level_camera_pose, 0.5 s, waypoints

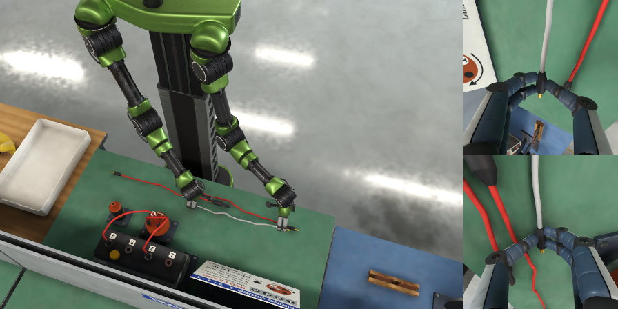R -182 1834 850, -17 98 -9, -36 -14 -92, 8, tips 0 -12 143, 12 13 146, -12 13 146. L 227 1775 708, -2 89 -45, 29 44 85, 10, tips 0 14 144, 12 -13 146, -12 -12 146. Base. Camera 1852, 0 85 52, 100 0 0
R454958463483598491464486408008t500500500i500500500m500500500 L557944427498589455529544585010t500500500i500500500m500500500 B500500500

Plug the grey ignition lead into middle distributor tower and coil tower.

R456948462472590466467458416000t500523487i500479490m500480491 L557944427498589455528544585000t500484494i500515494m500515494
